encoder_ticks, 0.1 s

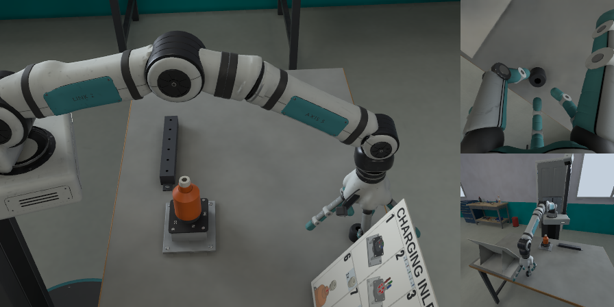R joints 18 68 51 0 61 -86, 739 -225 56, 0 0 -100, 38 92 0, 53, tips 0 -35 146, 112 -36 130, 20 28 146, -20 28 146, -113 -36 129. Torso joints 705. Base. Camera 262 -932 1035, 18 70 -69, 96 -28 -3
2258,2818,2631,2049,2745,1070,53,0,-35,146,112,-36,130,20,28,146,-20,28,146,-113,-36,129,705,0,0,2048

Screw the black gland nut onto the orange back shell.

2257,2839,2628,2047,2723,1072,53,0,-34,146,112,-36,129,20,28,146,-20,27,147,-113,-36,129,705,0,0,2048
